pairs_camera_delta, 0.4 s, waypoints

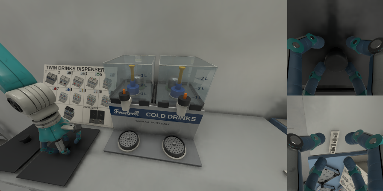R 296 52 117, 21 73 65, 72 -57 40, 42, tips 0 -28 123, 28 0 123, 0 28 123, -28 0 123. L -294 191 366, 1 86 51, 61 40 -69, 45, tips 0 30 123, 29 0 123, 0 -29 123, -29 0 123. Base. Head 30 30. Camera 1121, 0 -87 -50

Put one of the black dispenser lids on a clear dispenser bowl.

R: position x=+0 y=+0 z=+1 rotation rx=+0.0 ry=+0.4 rz=+0.4 grip=+1 thumb thumb_x=+0 thumb_y=+0 thumb_z=+0 index index_x=-2 index_y=+0 index_z=+0 middle middle_x=+0 middle_y=+0 middle_z=+0 ring ring_x=+0 ring_y=+0 ring_z=+0 | L: position x=+0 y=+0 z=+0 grip=-24 thumb thumb_x=+0 thumb_y=-12 thumb_z=+0 index index_x=-13 index_y=+0 index_z=+0 middle middle_x=+0 middle_y=+13 middle_z=+0 ring ring_x=+13 ring_y=+0 ring_z=+0 | base forward=+0 left=+0 turn_left=+0.0
